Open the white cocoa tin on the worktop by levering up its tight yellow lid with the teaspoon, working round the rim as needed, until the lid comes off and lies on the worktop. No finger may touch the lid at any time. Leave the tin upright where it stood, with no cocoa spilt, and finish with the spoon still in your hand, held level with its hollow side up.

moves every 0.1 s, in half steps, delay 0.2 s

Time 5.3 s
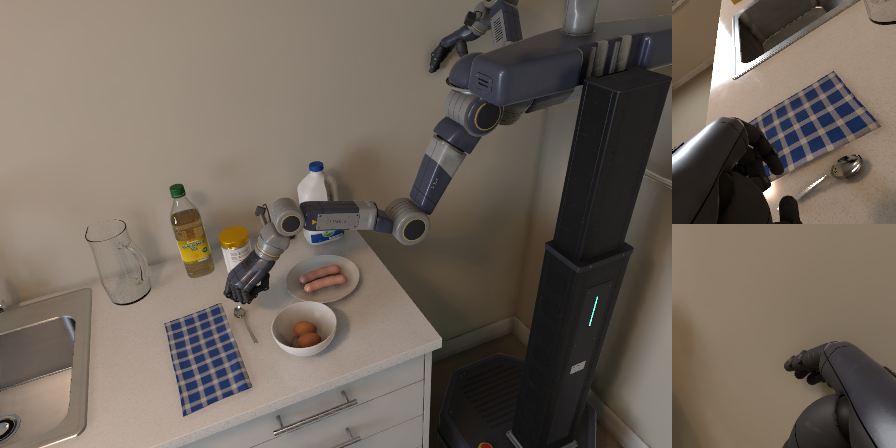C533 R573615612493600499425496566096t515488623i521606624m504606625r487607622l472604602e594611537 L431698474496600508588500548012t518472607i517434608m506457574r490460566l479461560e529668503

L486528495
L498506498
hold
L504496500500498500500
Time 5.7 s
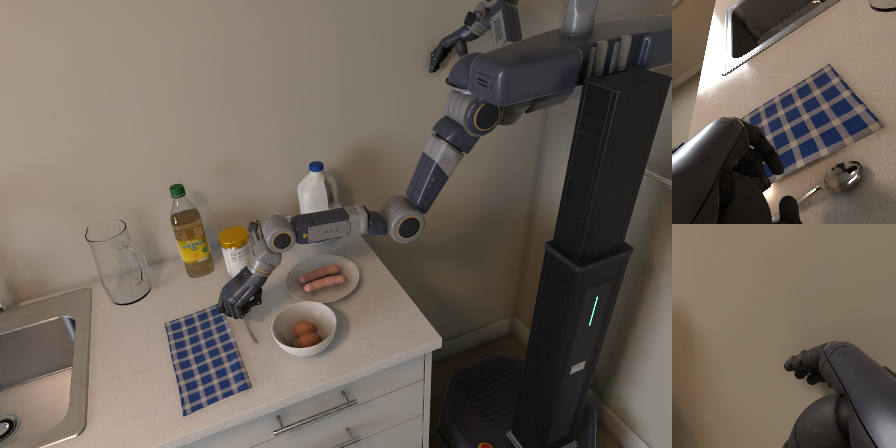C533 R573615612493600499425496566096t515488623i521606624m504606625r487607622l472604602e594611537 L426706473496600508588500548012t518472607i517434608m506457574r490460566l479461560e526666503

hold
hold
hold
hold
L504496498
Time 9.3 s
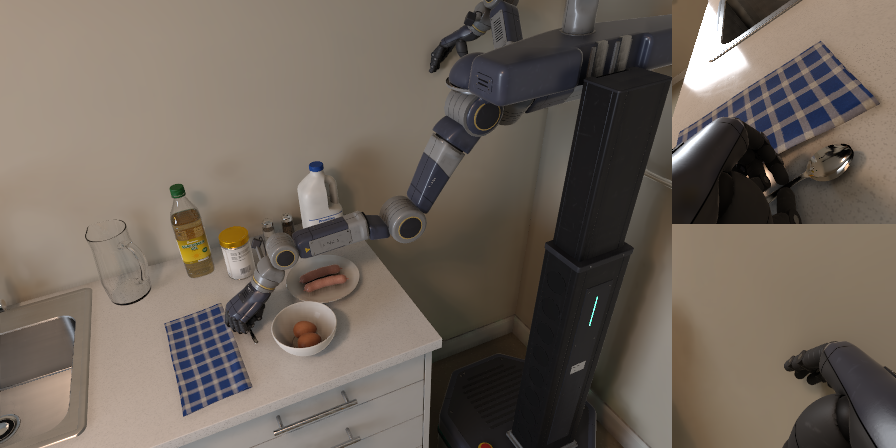C533 R573615612493600499425496566096t515488623i521606624m504606625r487607622l472604602e594611537 L426718473496600508587500548000t518464607i519446608m506457574r490460566l479461560e527667504

Lt500499498i500502498m500500499r500500499l500500499
Lt500497497i500503497m500500497r500500497l501500497
hold
Lt501495498i501504498m500500497r500500497
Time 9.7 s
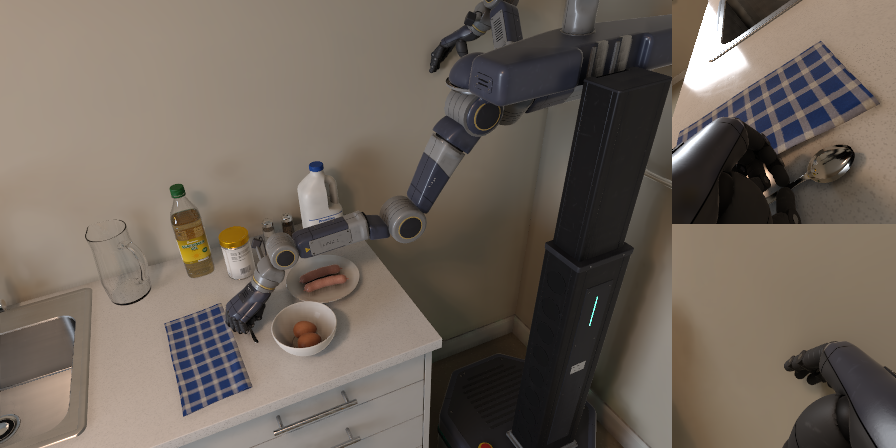C533 R573615612493600499425496566096t515488623i521606624m504606625r487607622l472604602e594611537 L426718473496600508587500548000t518464606i519448607m506457574r490460565l478461559e527667504

L502490498m500500497r500500497l501500497
L504482498m500500497
L504478498m500500497r500500497
L506476500m500500497r500500497l500500498
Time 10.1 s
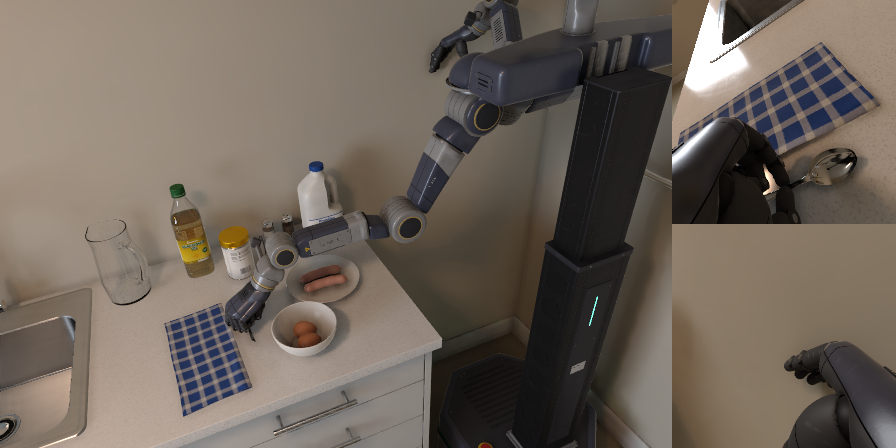C533 R573615612493600499425496566096t515488623i521606624m504606625r487607622l472604602e594611537 L426718473496600508587500548000t518464606i519448607m506457570r490460562l479461557e527667504

L506470500
L506466500i500503499m500500497r500499498l500500498e501500492
L508464501
L510460501
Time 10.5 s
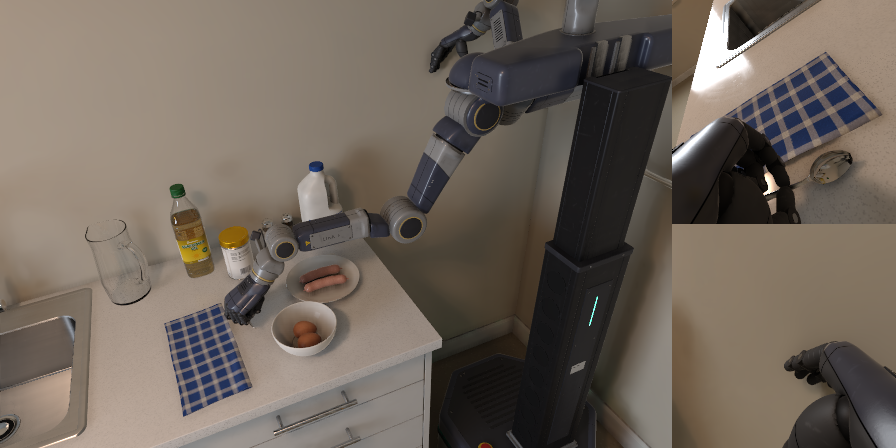C533 R573615612493600499425496566096t515488623i521606624m504606625r487607622l472604602e594611537 L427712473496600508587500548000t518464606i520449607m506457567r490460559l479461553e527667504

L510456501m500499498r499499499l500499499
L510458501
L508472501
Lm500499499r500499499l500499499
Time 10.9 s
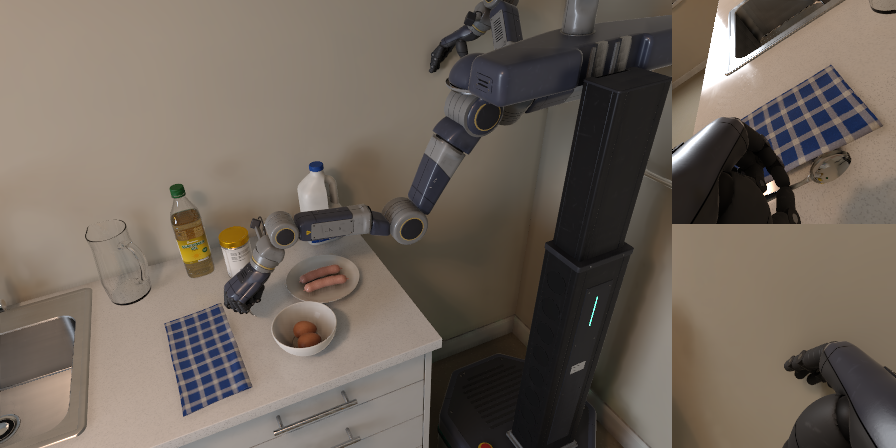C533 R573615612493600499425496566096t515488623i521606624m504606625r487607622l472604602e594611538 L428703474496600508587500549000t518464607i519449607m507456564r490459557l479460552e528667503

hold
hold
L520482505
L539468515
L549468517500502500500
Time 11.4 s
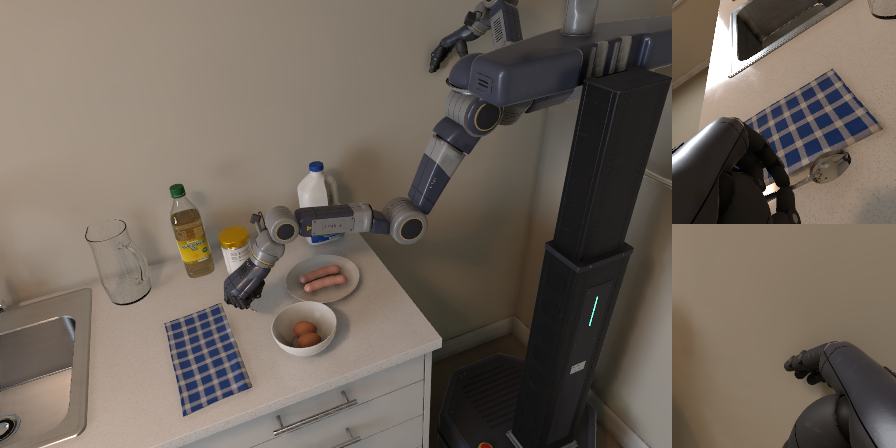C533 R573615612493600499425496566096t515488623i521606624m504606625r487607622l472604602e594611538 L429701474496600508587500548000t518464607i519449607m507455563r490458556l478459551e528667503

L551472518502504498500
L557478518504506498500
L561484518506510498500
L567490519508514497500
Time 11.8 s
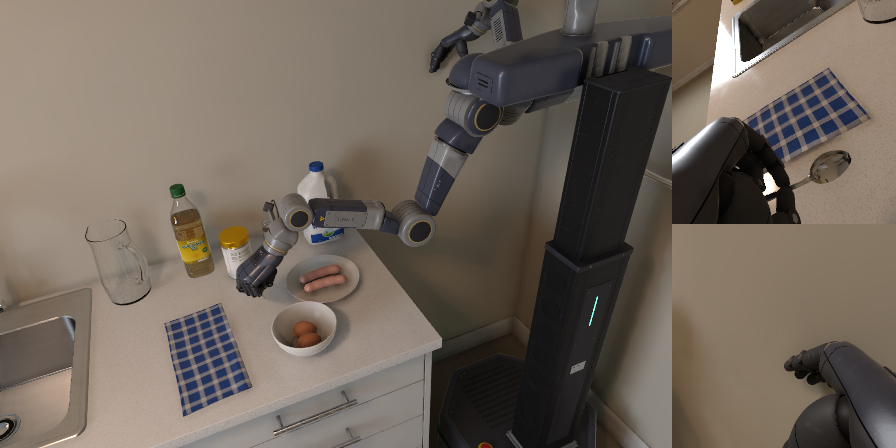C533 R573615612493600499425496566096t515488623i521606624m504606625r487607622l472604602e594611538 L438694478496600508588500547000t518464607i519449607m507455563r490458556l478459551e534671505

L573494521508516495500e537516519
L579502522508518495500
L581506522510520495500
L583508520510520495500e538516523
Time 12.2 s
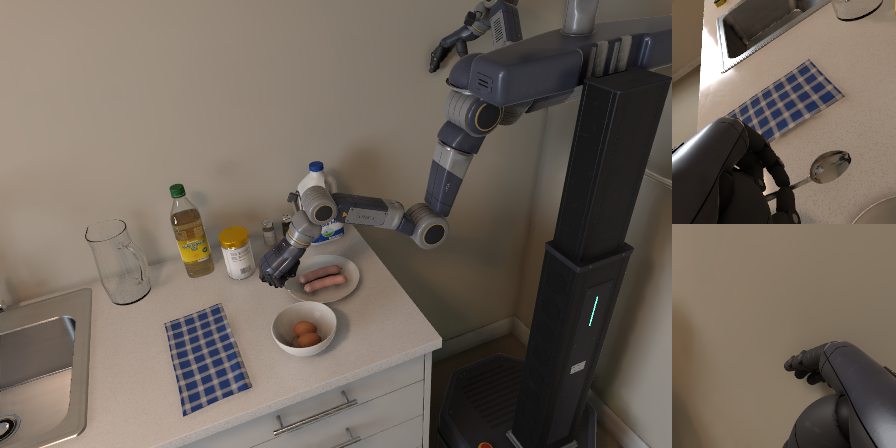C533 R573615612493600499425496566096t515488623i521606624m504606625r487607622l472604602e594611537 L450692482498599512592497540000t518464607i519449607m507455563r490458556l478459551e542676508

L585508520510522495500
L585508522513522493500
L583508520513522493500
L581508522510522495500
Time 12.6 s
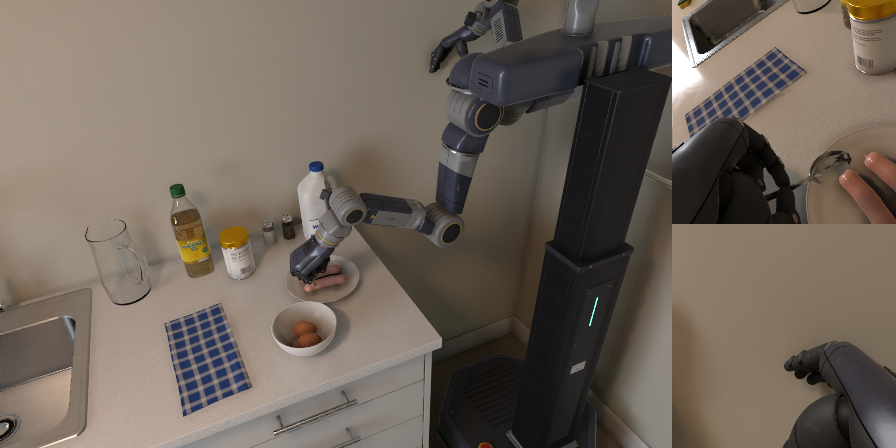C533 R573615612493600499425496566096t515488623i521606624m504606625r487607622l472604602e594611537 L468694487504598519596491526000t518464607i519449607m507455563r490458556l478459551e553680513

L581508520510520495500
L577512519510518495500
L569518517508516495500
L561524514506514496500
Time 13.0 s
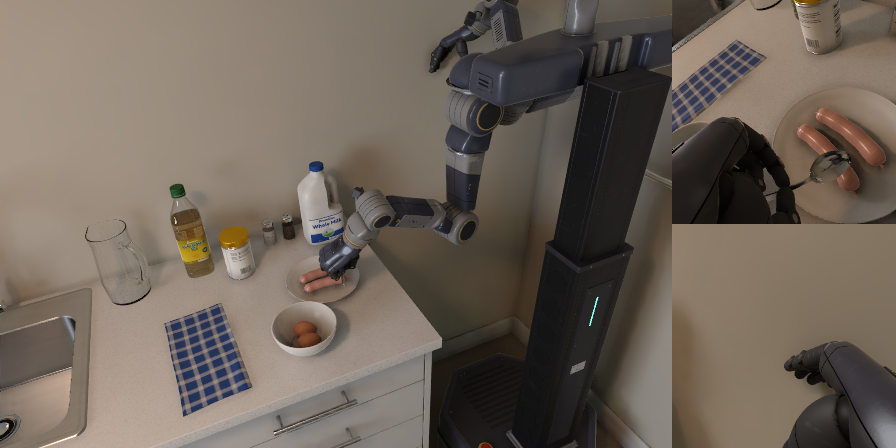C533 R573615612493600499425496566096t515488623i521606624m504606625r487607622l472604602e594611537 L487696492512596525599486509000t518464607i519449607m507455563r490458556l478459551e563681517

L553526512506510496500
L545532509504506496500
L538536507502504498500
L528536506
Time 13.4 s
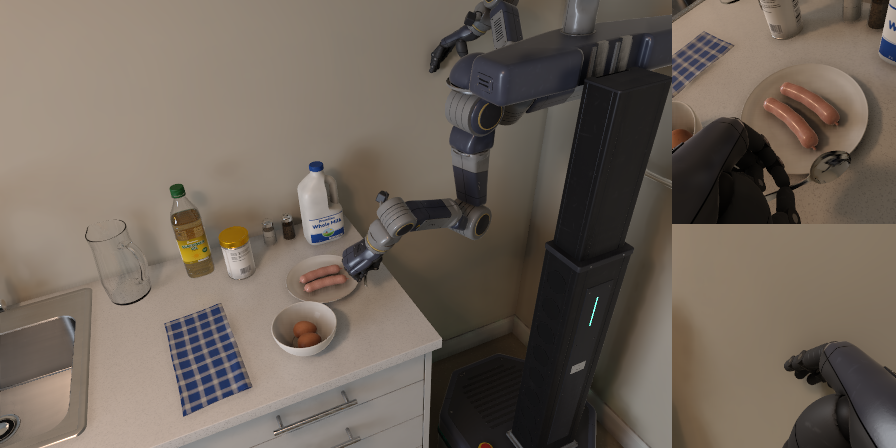C533 R573615612493600499425496566096t515488623i521606624m504606625r487607622l472604602e594611537 L503701497518594529598482496000t518464607i519449607m507455563r490458556l478459551e572682522

L520534503e531494508
L514532501
L512528501
L510524501
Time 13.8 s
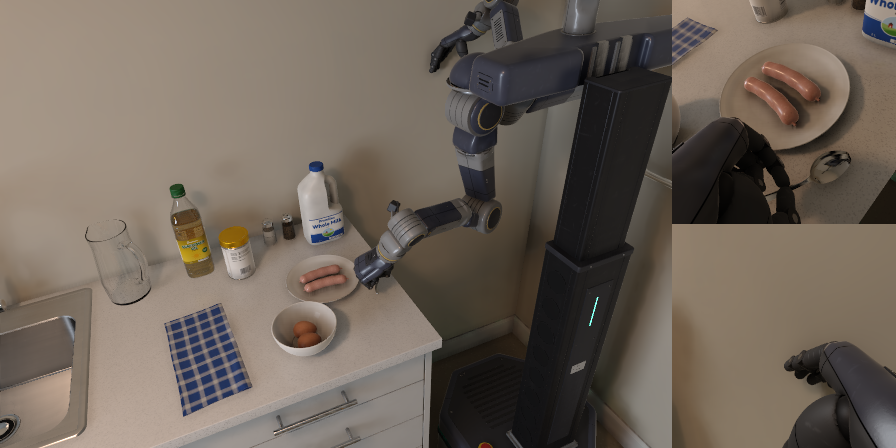C533 R573615612493600499425496566096t515488623i521606624m504606625r487607622l472604602e594611537 L508708498519593530598482494000t518464607i519449607m507455563r490458556l478459551e580681525

L506522500
L504518498
L504514498
L502508498t501495497i500502500r500499499l500499500
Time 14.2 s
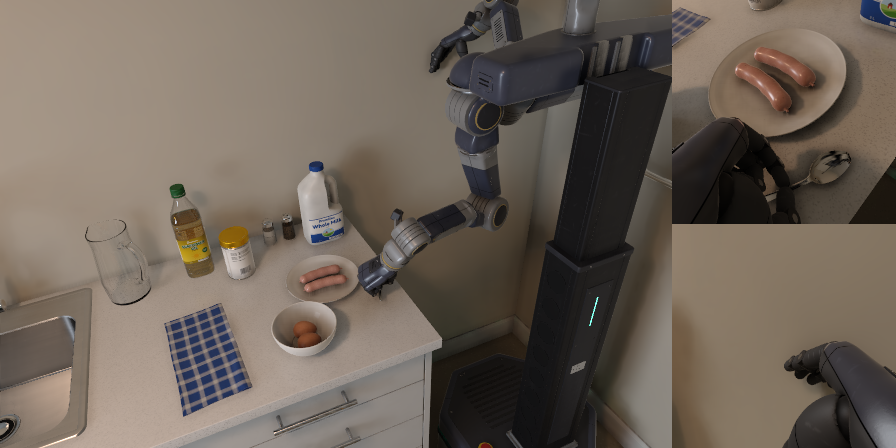C533 R573615612493600499425496566096t515488623i521606624m504606625r487607622l472604602e594611537 L510714498520593530598481494000t518464607i519449607m507455563r490458556l478459551e583680526

L502502500
hold
hold
hold
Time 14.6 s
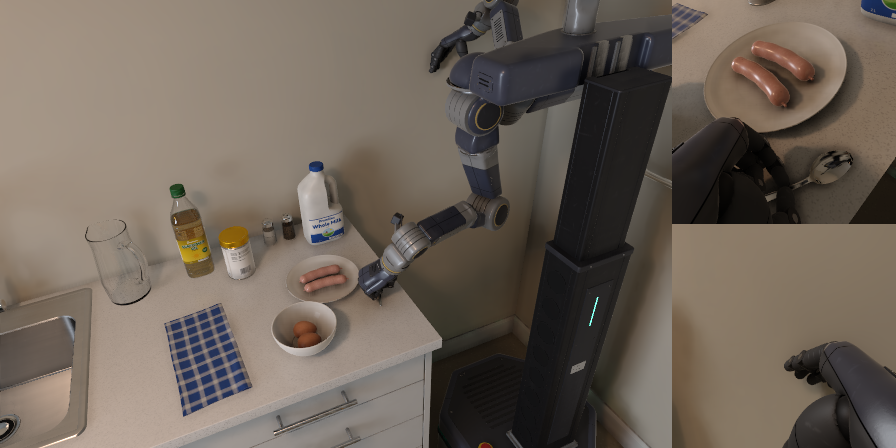C533 R573615612493600499425496566096t515488623i521606624m504606625r487607622l472604602e594611537 L510717498520593530598481494000t518464607i519449608m507455563r490457556l478458551e584680526

Rr500499500
Ri501500500m501500500r500480501l501492504
Ri502500500m502500500r501448487l503463506
Rr502437457l507439486
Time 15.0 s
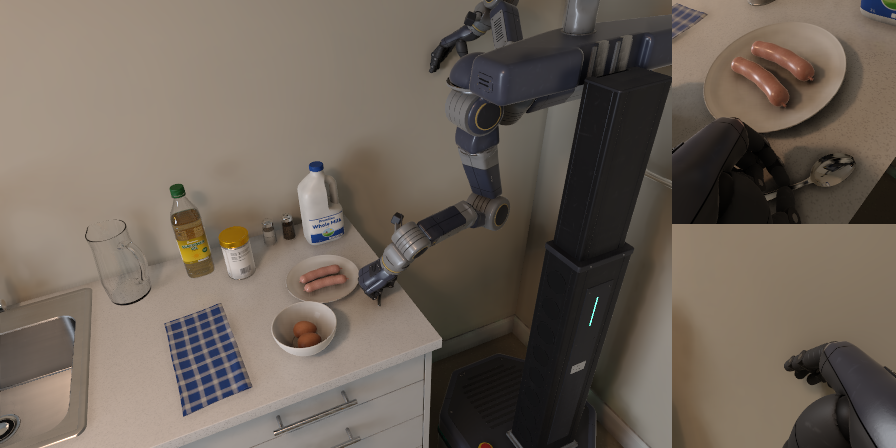C533 R573615612493600499425496566096t515488623i521606624m504606625r487606622l472604602e594611537 L510717499520593530598481494000t518464606i519449608m507455563r490457556l478458551e584680526

Ri502500500r502457447l506445457
Rr502485460l505473452
Rr501498486l501496471
Rr500500498l500501491
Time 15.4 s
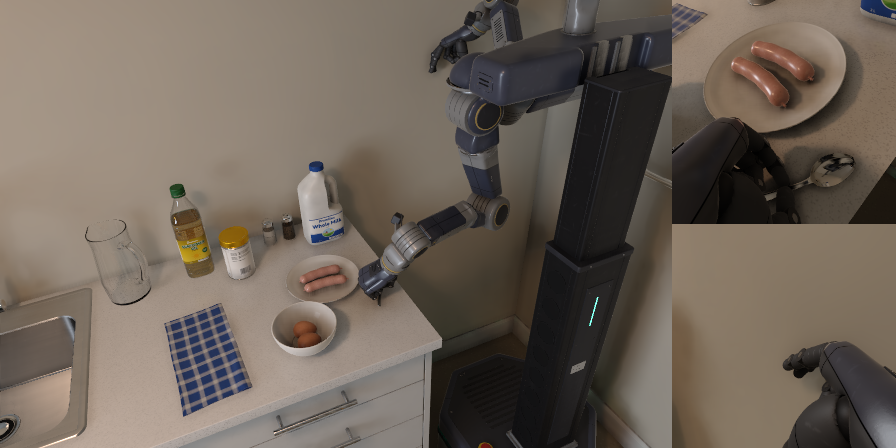C533 R573615612493600499425496566096t515488623i523605624m506606625r489540576l480539578e594611537 L510717499520593530598481494000t518464606i519449608m507455563r490457556l478458551e584680526

Rt500504501i500493501m500496500r500500497l500500498 Lt500496498
Rt500512501i500485501m500488500 Lt500499499i500501499
Rt500511501i500486501m500488500r500500497l500500499 Lt500501500i500499500
Rt500513500i500489500m500488500 Lt500502500i499498500
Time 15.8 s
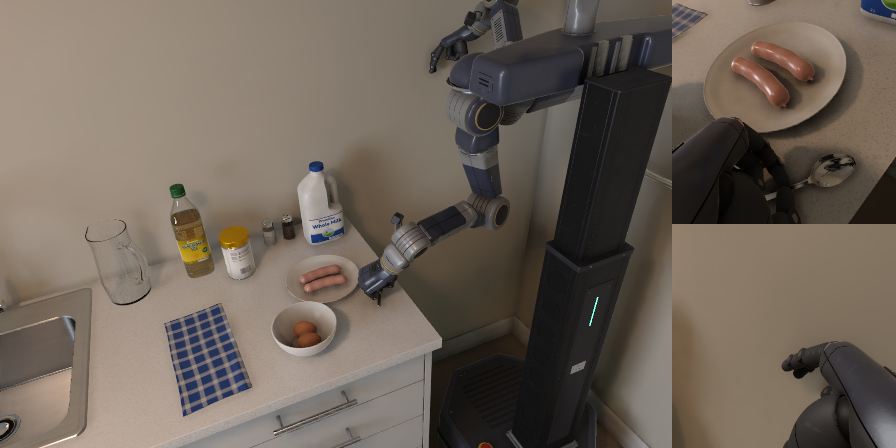C533 R573615612493600499425496566096t515488623i524604625m506606625r490540569l479539561e594611537 L510717499520593530598481494000t518464606i519449608m507455563r490457556l478458551e584680526

Rt500512500i500489500m500488500 Lt500504500i499496500
Rt500513500i500489500m500488500 Lt500505500i499495500
Rt500506500i500496500m501488500 Lt499511500i498486500m500502503r500502504l501502503
Rt500505500i500496500m501495500 Lt500508500i499487500m500501506r500501503l500501503
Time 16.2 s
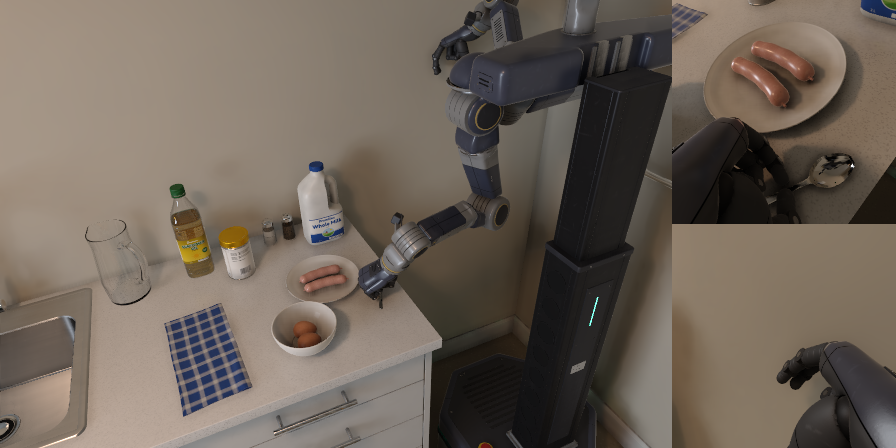C533 R573615612493600499425496566065t515506624i524584626m506588625r490540566l479539560e594611537 L510717499520593530598481494001t517466606i519446608m507455563r490457556l478458551e584680526

Rt500503500m500496500 Lt500505500i499490500r500502507l500501504
Rt500504500 Lm500500506r500501504l500501502
Ri500498500m500497500 Lm500500506l501502504
Rt500512499i499493499m500493499r500500497l500500498 Lr500500502l501501504
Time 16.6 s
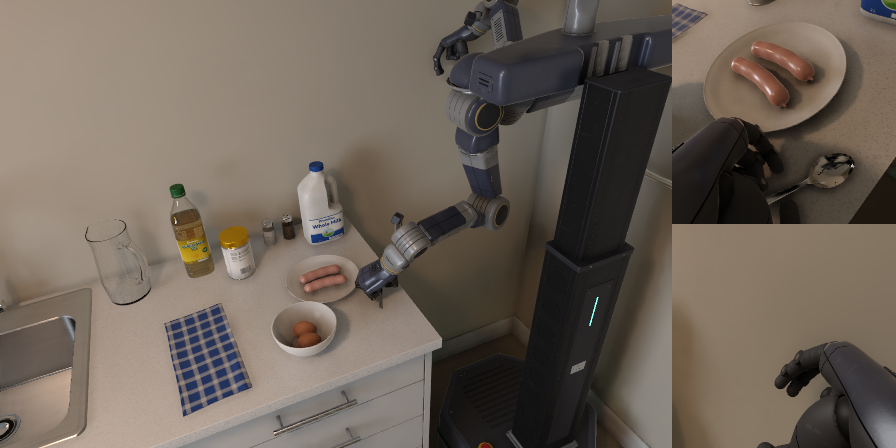C533 R573615612493600499425496566051t515513624i524579626m506579625r490540566l479539560e594611537 L510717499520593530598481494016t517475606i517432608m507456568r490459561l478459555e584680526

Rt500501500i500500499m501500500r500500499l501500500 Lr500500502
Ri500501500m500502500l500500501 Lr500500502
Rr500500501l500500501 Lr500500502l500500501
Lr500500502
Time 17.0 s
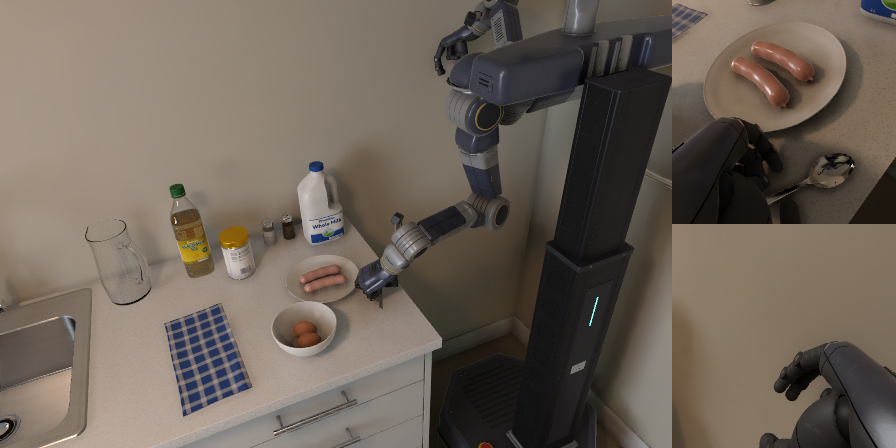C533 R573615612493600499425496566039t515520624i523574625m506575625r490540565l479539559e594611537 L510717499520593530598481494016t517475606i517432608m507456573r490460564l479461558e584680526

L502496498
L500482498
L498466498
L494450496
L488438493
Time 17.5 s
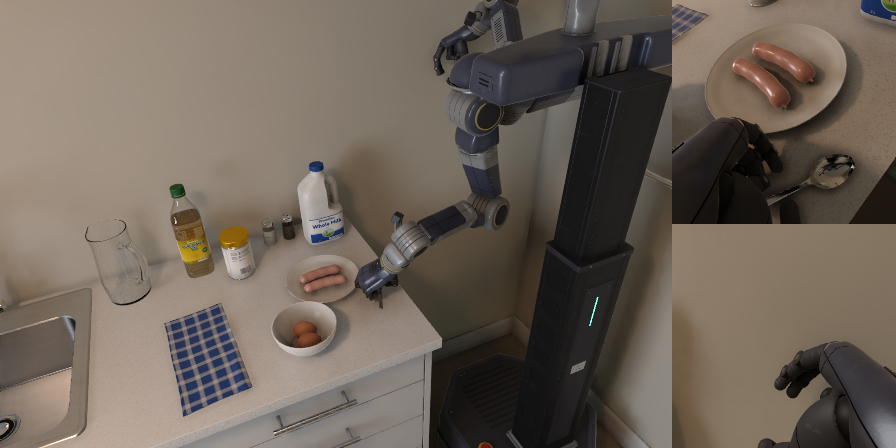C533 R573615612493600499425496566048t515515624i524578625m506578625r490540566l478539560e594611537 L510716498519593530598482494016t517475606i517432608m507456574r490460566l478461559e583680526

L483434491500496500500
L479436488500490500500
L475438484500486502500
L469440482498482502500
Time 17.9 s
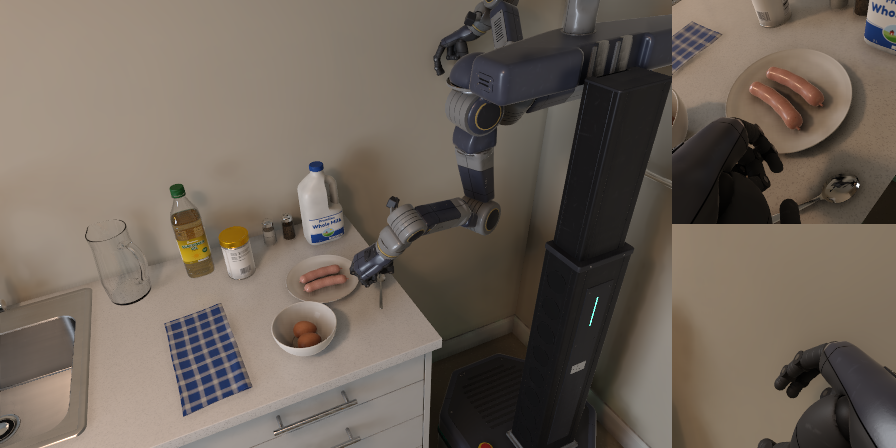C533 R573615612493600499425496566048t515515624i524578625m506578625r490540566l478539560e594611537 L507703497519594530598482495016t517475606i517432608m507456574r490460566l478461559e576681523

L465444480498476502500
R500504494500498500500 L462446477498472502500
R486532471496492502500 L460450477496468502500
R470560446492484503500 L458454475496466502500t499504500i499496499
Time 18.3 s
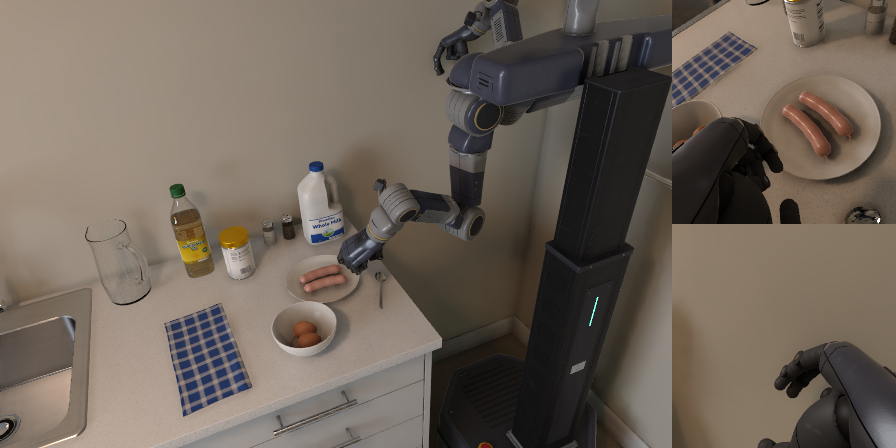C533 R573615612493600499425496566048t515515624i524578625m506578625r490540566l478539560e594611537 L500690494513594531598483510016t517475606i517432608m507456574r490460566l478461559e565681520

R462572435492480503500 L458456473496466502500t498512504i498488503
R462574435492480503500e528542450 L458456475496466502500t498516511i498481515
R462574437492480503500e529536452 L458456475496464504500t499520516i499477517
R462572437490478505500 L458456477496464504500t501525513i500475510
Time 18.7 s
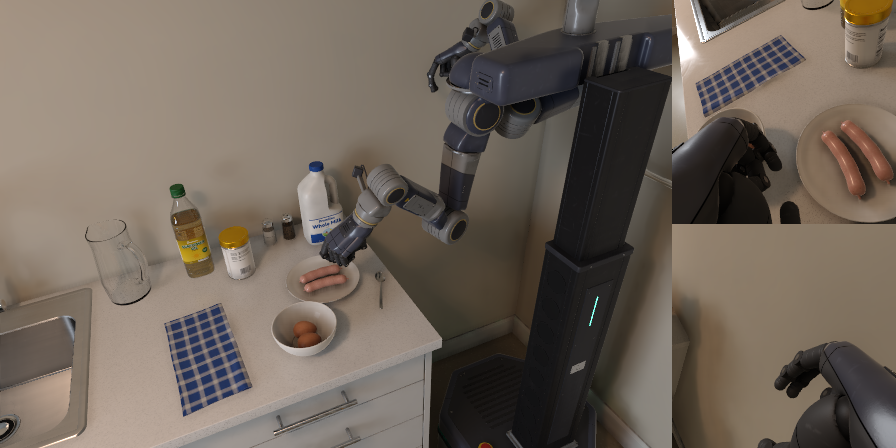C533 R567626602492600494419497558048t515515624i524578625m506578625r490540566l478539560e598618530 L490680488505595531593484535022t517479607i516427608m507456574r490460566l478461559e554680516

R462572437490478505500 L458454477496466502500t503520507i501483502
R460574437492480503500 L458454477496466502500t499513500i500491499
R460574435492480503500e530532472 L458456477496464502500
R462572435490480503500e528528474 L458456475496464504500e451476487
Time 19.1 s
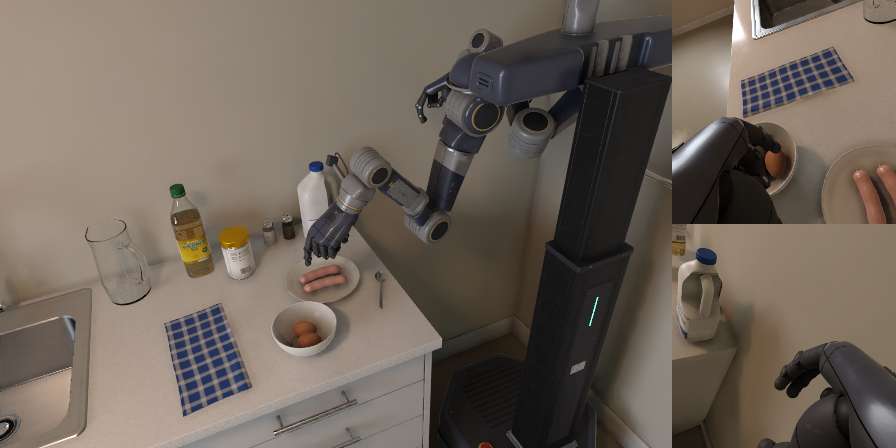C533 R558643588491598485410499544048t515515624i524578625m506578625r490540566l478539560e604627521 L479670483495596528580487559066t517507624i515396624m507456574r490460566l478461559e542676514

R462572435490480503500e525526480 L458454475496466504500
R462574437492480505500 L458454475496466502500t500501500
R460574437492480505500 L455456479496466502500
R460574437492480503500 L457456479496464504500
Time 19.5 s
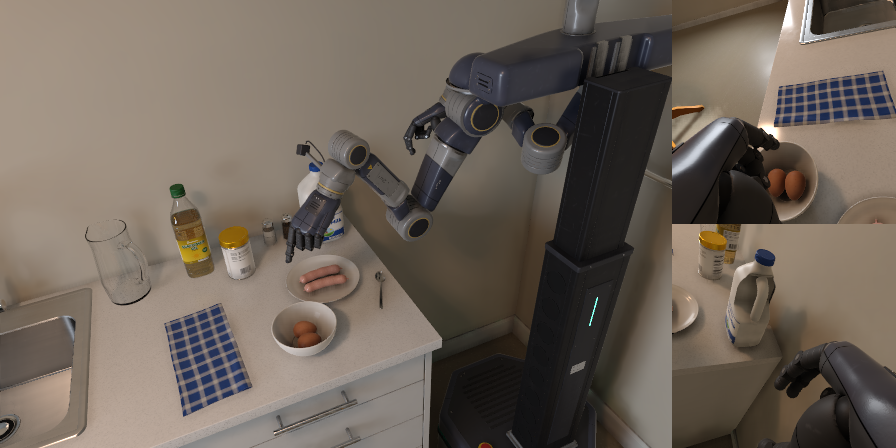C533 R550658575492597478405500532048t515515624i524578625m506578625r490540566l478539560e611634515 L470662478487596523564490577071t515512623i515394624m507456574r490460566l478461559e530670511

R460572437492480503500e514520499 L458456477496464504500
R462568437492482503500e510514501 L456454477494466502500
R462562435492484503500e508514501 L458454477494466502500
R462554435494486504500e506512502 L458456477496466504500
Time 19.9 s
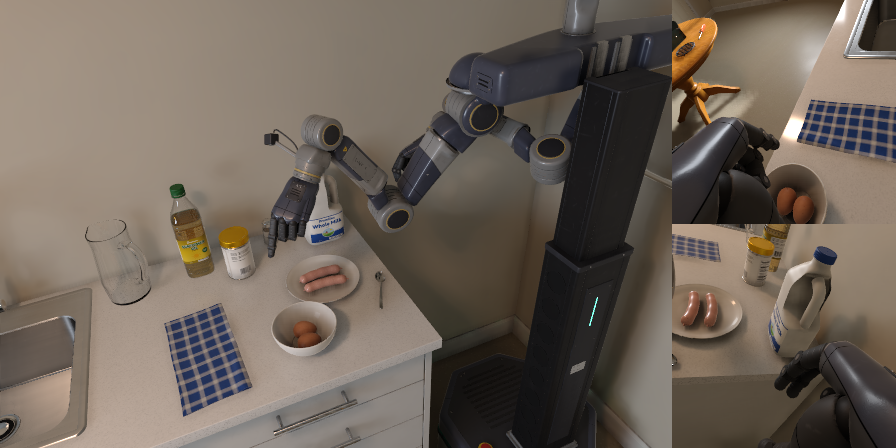C533 R539676559494595469401499514048t515515624i524578625m506578625r490540566l478539560e615640514 L458651472480597515537494592072t515512623i515394624m507456574r490460566l478461559e519662510

R464546435496490504500e506508500 L458456477496464504500
R465536433496494504500e504504498 L458454477496464502500
R467530431498496502500e502500496 L458454477496466502500
R467522433 L459458479496468504500
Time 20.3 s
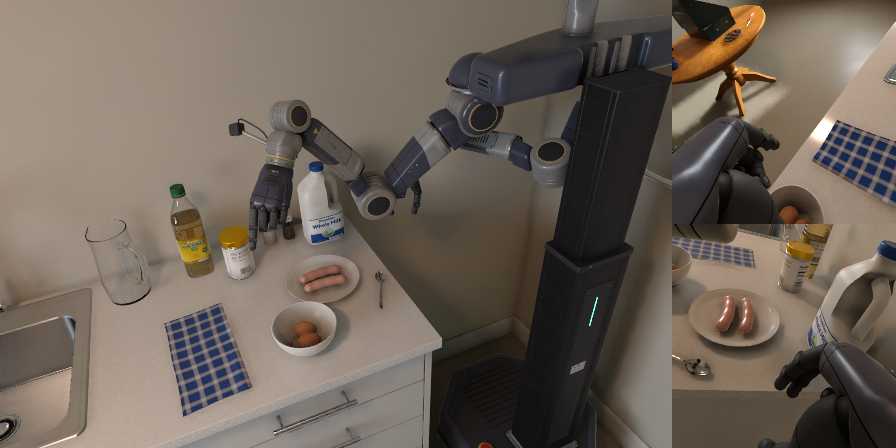C533 R530689544496593464400497504048t515515624i524578625m506578625r490540566l478539560e616642515 L447641467476597505511497599072t515512623i515394624m507456574r490460566l478461559e509651510

R467516433 L477474486498480504500
R467516433
R469516434 L504498498
R469514434
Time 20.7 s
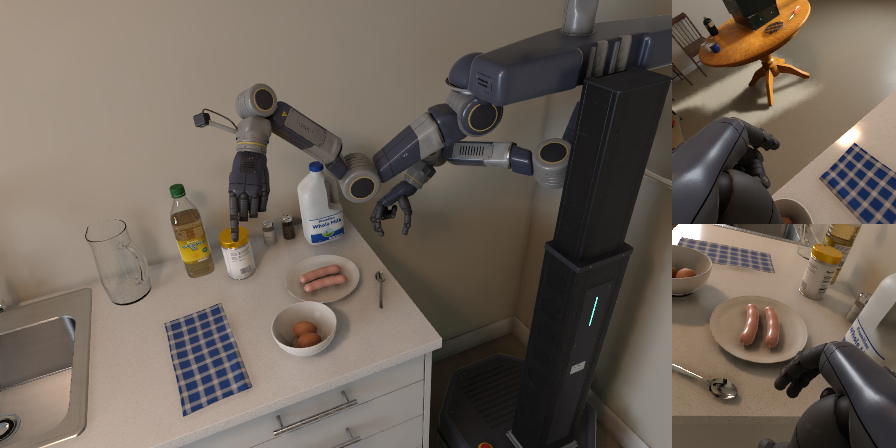C533 R522695529496593463400497502048t515515624i524578625m506578625r490540566l478539560e617642514 L438633462474597497489500599072t515512623i515394624m507456574r490460566l478461559e502638509

R467514433
R468514438
R483510461
Re492492501
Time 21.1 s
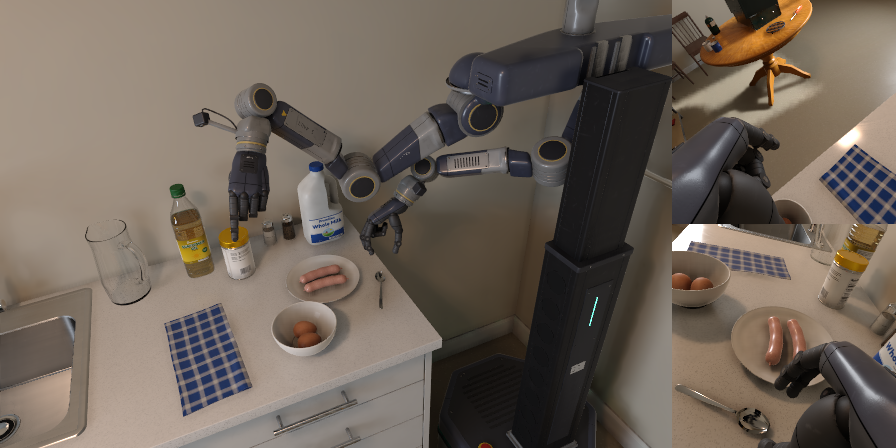C533 R514699514496593463400497502048t515515624i524578625m506578625r490540566l478539560e615641514 L439633462474596497489500599072t515512623i515394624m507456574r490460566l478461559e502638509

R504498500
hold
hold
hold
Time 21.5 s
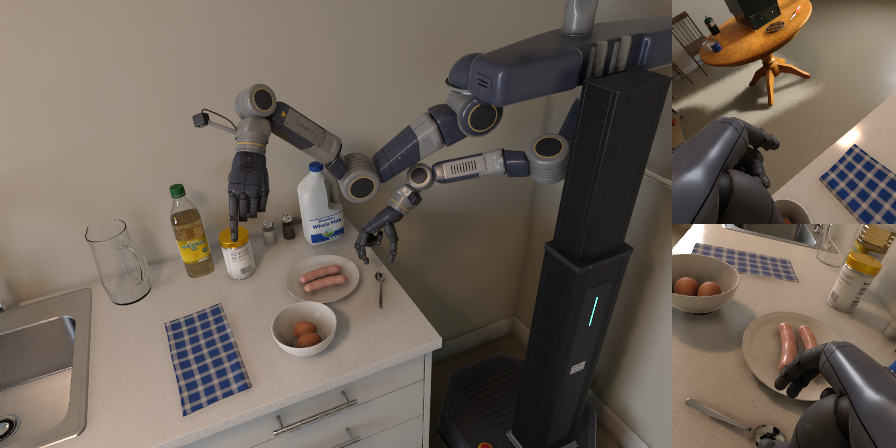C533 R511700509496593463400497502048t515515624i524578625m506578625r490540566l478539560e614639515 L438633462474596497489500599072t515512623i515394624m507456574r490460566l478461559e502639509

hold
R506500500
hold
R504498500
hold
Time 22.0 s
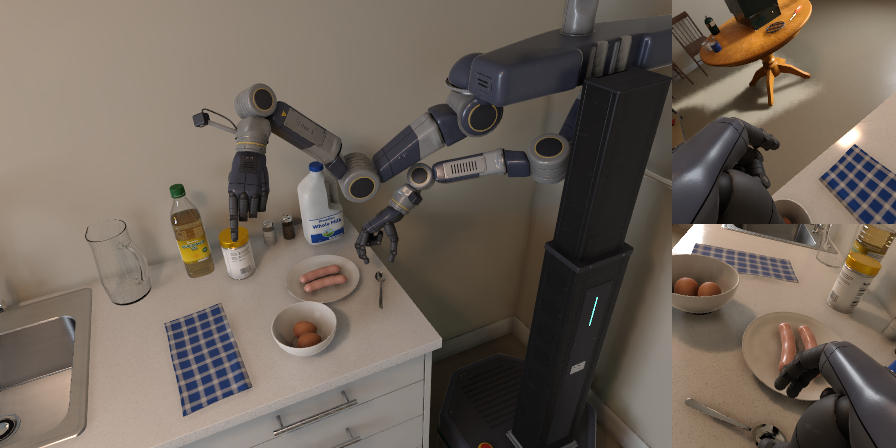C533 R511700510496593463400496502048t515515624i524578625m506578625r490540566l478539560e614640515 L438633462474596497489500599072t515512623i515394624m507456574r490460566l478461559e502639509

hold
R504518500500502500500
R506536500500506500500
R508538503500506500500
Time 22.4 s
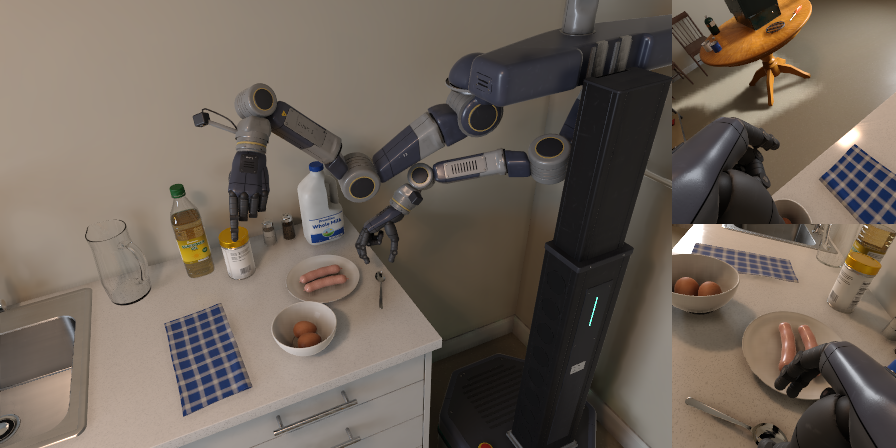C533 R511701510496593463400496502048t515515624i524578625m506578625r490540566l478539560e614640515 L438633462474596497489500599072t515512623i515394624m507456574r490460566l478461559e502639509

R508532501500504500500
R506528500500504500500
R506526498
R504522500500502502500
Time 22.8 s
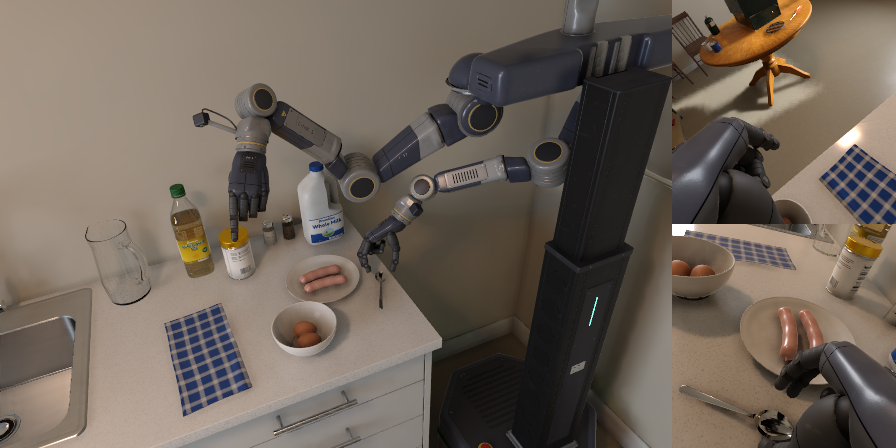C533 R512708510495593463400497506048t515515624i524578625m506578625r490540566l478539560e615643516 L438633462474596497489500599072t515512623i515394624m507456574r490460566l478461559e502639509

R504518500
R504514500
R504512500
R502506500
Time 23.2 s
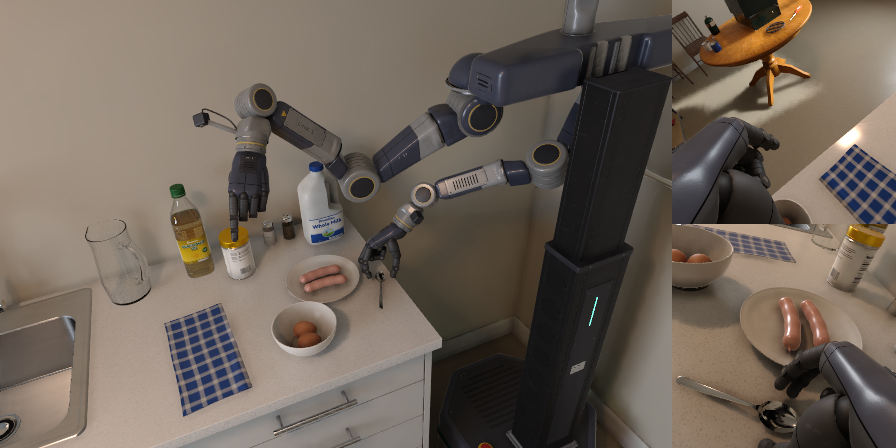C533 R512714510494593463400496507048t515515624i524578625m506578625r490540566l478539560e615645518 L438633462474596497489500599072t515512623i515394624m507456574r490460566l478461559e502639509

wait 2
R504502500
R504504500t500505500i500496500m500496500
Rt500506500i500495500
Ri500495500m500496501
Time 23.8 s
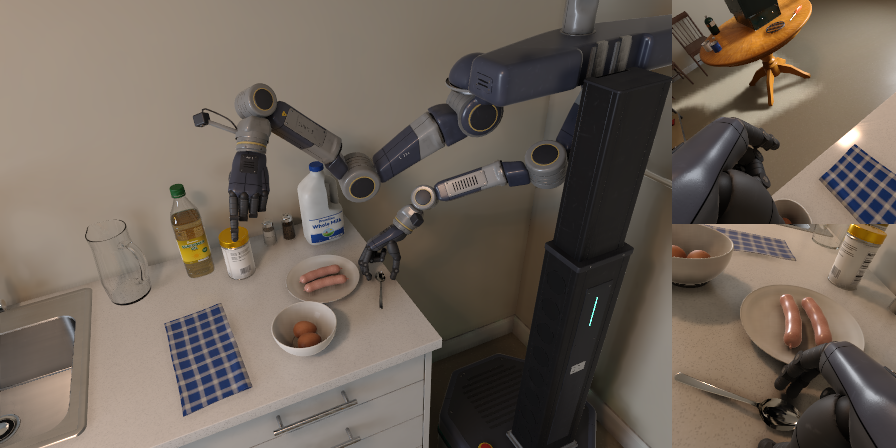C533 R512715510493593463400496507047t515515624i524578625m507578625r490540566l478539560e615646519 L439633462474596497489500599072t515512623i515394624m507456574r490460566l478461559e502639509

R506504498500500498500t500505500i500495500m499495500
R506504498t500504500i500495500
Rt500504500i500495500m499495500
Rt500504500i500495500m500495500
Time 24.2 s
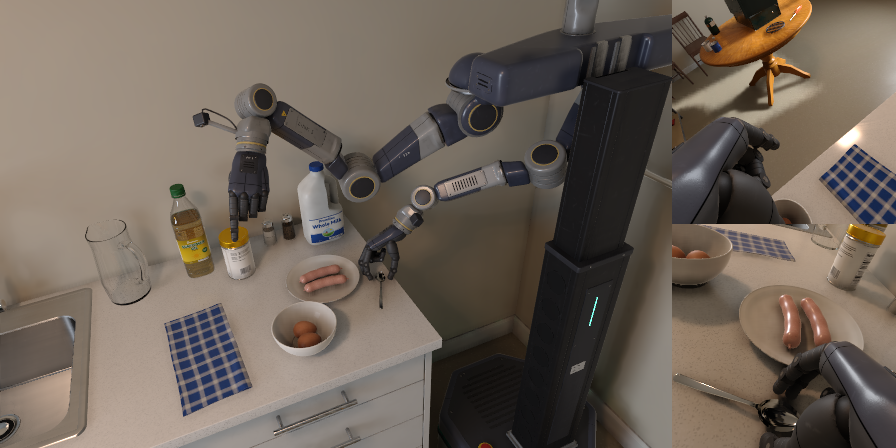C533 R512715510493593463400496508038t515521624i524572625m507576625r490540566l478539560e615645519 L438633462474596497489500599072t515512623i515394624m507456574r490460566l478461559e502639509

Rt500504500i500495500m500495500
Rt500504500i500495500m500495500
Rt499504500i500494500m499495500
Rt499500500i500499500m499495500
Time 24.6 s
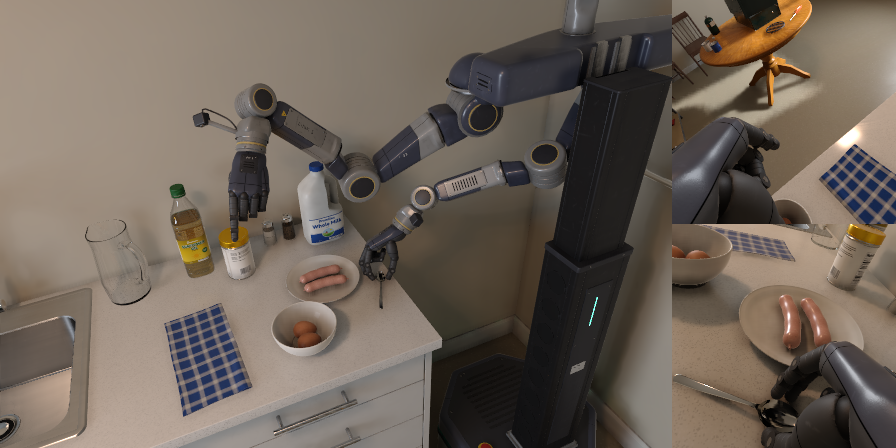C533 R512715510493593463400496508028t516526624i524566626m507573625r490540566l478539560e615645519 L438633462474596497489500599072t515512623i515394624m507456574r490460566l478461559e502639509

Rm499495500
Rm500495500
Rm500495500
Rm500495500
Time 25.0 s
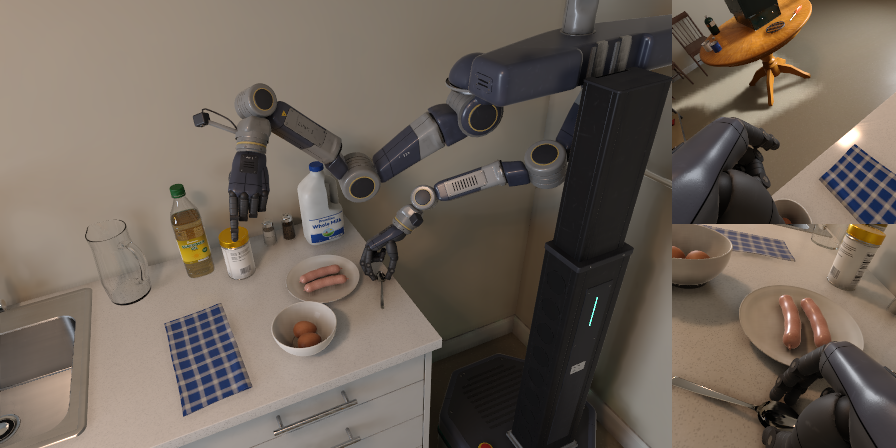C533 R512715510493593463400496508025t515526625i524564626m506569625r490540566l478539560e615645519 L439633462474596497489500599072t515512623i515394624m507456574r490460566l478461559e502639509

Rm500495500
Rm500495500
Rm500495500
Rm499495500
Rm499495500
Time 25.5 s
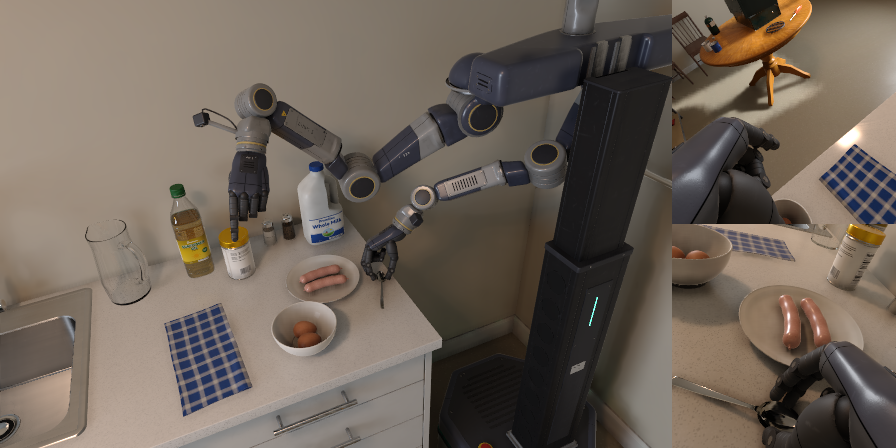C533 R512715510493593463400496508023t515526625i524564626m507565625r490540566l478539560e615645519 L438633462474596497489500599072t515512623i515394624m507456574r490460566l478461559e502639509

Rm499495500
Rm500494500
hold
Rm500494500
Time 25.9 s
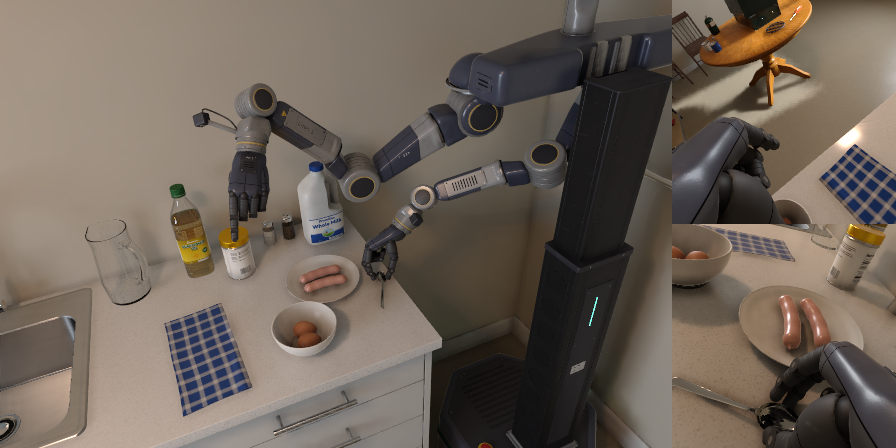C533 R512715510493593463400496508021t515527625i524564626m506561625r490540566l478539560e615645519 L438633462474596497489500599072t515512623i515394624m507456574r490460566l478461559e502639509

Rm500494500
hold
Rt500502500i500499500
Rt501515496i499492498m499494497r500500499l500500499
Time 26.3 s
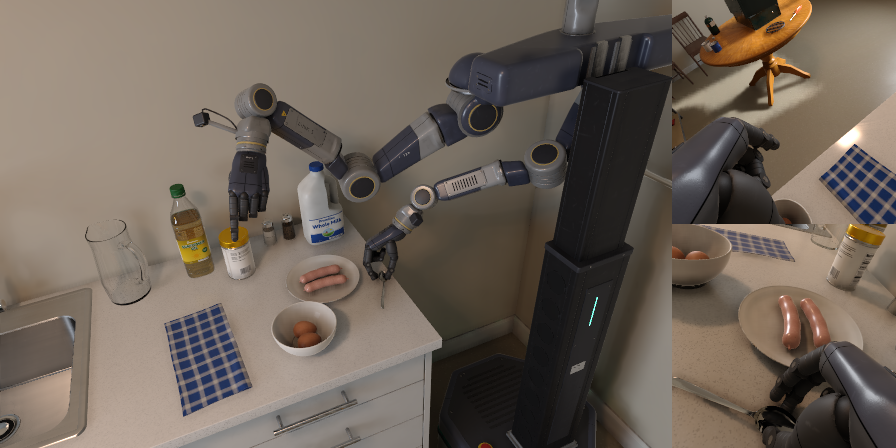C533 R512715510493593463400496508018t515527625i524564626m507556626r490540566l478539560e615645519 L438633462474596497489500599072t515512623i515394624m507456574r490460566l478461559e502639509

Rt503528490i498486495m498488493r500500497l501500497
Rt504535485i497483493m498485491
Rt503525488r500500497
Rt502523489m499487493r500500497l501501497
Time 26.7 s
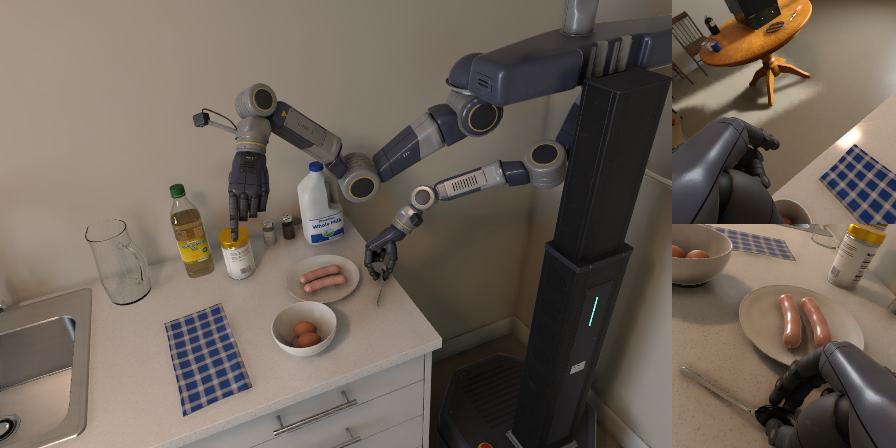C533 R512715510494593463400496507000t516538622i523557624m506550623r490540565l478539559e615645519 L438633462474596497489500599072t515512623i515394624m507456574r490460566l478461559e502639509

Ri499488495
Rt502523489m499486493r500500497
R504500498r500501497l500500498
R504494498
